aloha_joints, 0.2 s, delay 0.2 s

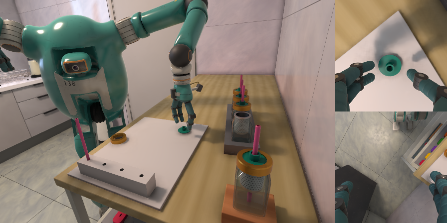R joints 132 75 -99 115 120 -84 -29, 395 -193 302, 0 0 -100, 0 100 0, 126, tips 0 -75 146, 12 74 147, -12 74 147. L joints 101 85 -114 110 -86 55 53, 413 364 47, 0 0 -100, 98 18 0, 54, tips 0 35 145, 12 -36 147, -12 -36 147. Torso joints 467. Base. Camera 981 178 337, -90 20 -38, 25 96 -8
[1.767, 1.478, -1.987, 1.927, -1.500, 0.968, 0.918, 0.43, 0.000, 0.035, 0.145, 0.012, -0.036, 0.147, -0.012, -0.036, 0.147, 2.312, 1.311, -1.734, 2.003, 2.094, -1.461, -0.507, 1.00, 0.000, -0.075, 0.146, 0.012, 0.074, 0.147, -0.012, 0.074, 0.147, 0.467, 0.000, 0.000, 0.000]

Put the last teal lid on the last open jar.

[1.767, 1.479, -1.987, 1.928, -1.500, 0.968, 0.920, 0.38, 0.000, 0.033, 0.145, 0.012, -0.032, 0.147, -0.012, -0.031, 0.146, 2.313, 1.311, -1.734, 2.004, 2.093, -1.461, -0.507, 1.00, 0.000, -0.075, 0.146, 0.012, 0.074, 0.147, -0.012, 0.074, 0.147, 0.467, 0.000, 0.000, 0.000]
